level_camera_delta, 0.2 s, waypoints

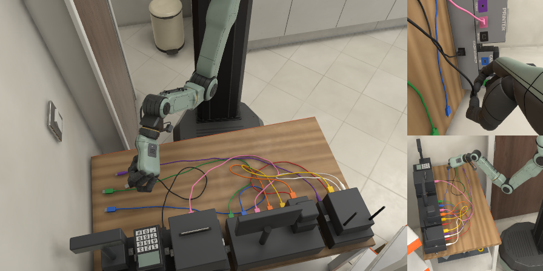R -242 996 466, -64 67 -37, 42 -10 -90, 3, tips 23 40 128, 28 70 131, 8 54 76, -13 51 68. Base. Camera 1108, -1 84 55, 100 2 0

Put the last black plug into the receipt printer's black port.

R516489498500482499497t502515493i500486492m500500500r500500500
